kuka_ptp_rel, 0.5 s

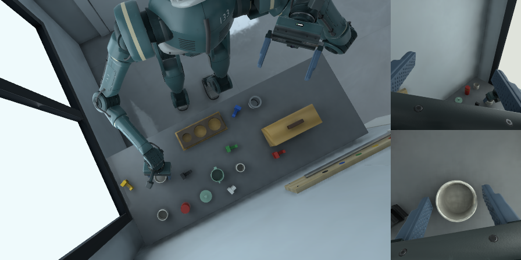R joints 22 40 -28 95 -151 80 45, 516 -343 34, 38 -14 -92, -35 -94 0, 72. L joints 70 42 -10 144 -111 84 30, 359 123 577, 76 -64 -7, -64 -74 -20, 110. Torso joints 446. Base. Camera 504 -159 1213, -11 3 -99, 33 94 -1

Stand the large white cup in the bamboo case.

R: PTP_REL {A1 0.02, A2 -0.02, A3 -0.02, A4 -0.07, A5 0.01, A6 -0.02, A7 -0.03}
R: GRIP(29.0)
